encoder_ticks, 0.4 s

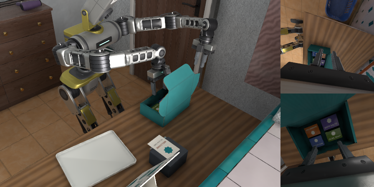R joints 106 9 -101 84 -82 83 -95, 473 16 115, 17 -2 -99, -19 -98 -1, 67. L joints 102 33 -83 56 -79 103 -68, 563 240 201, 0 -17 -98, 100 -7 1, 29. Torso joints 331. Base. Camera 1043 -920 928, -47 64 -61, 79 61 3
3259,2147,903,3005,1109,2987,970,67,3213,2426,1099,2687,1145,3217,1273,29,331,0,0,2048

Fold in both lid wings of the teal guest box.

3295,2371,874,3158,1124,2997,1062,52,3176,2384,1122,2587,1170,3174,1223,32,331,0,0,2048
